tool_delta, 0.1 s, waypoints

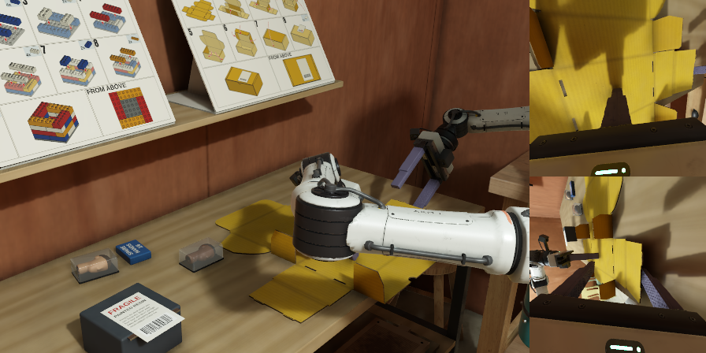R 344 555 1258, -58 56 -60, 50 82 29, 100. L 190 601 1073, 33 86 38, 57 -50 65, 0. Base. Camera 618, 0 37 93, 100 -1 0

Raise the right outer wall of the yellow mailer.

R500477533514493508499 L499497507500499500500 B500500500
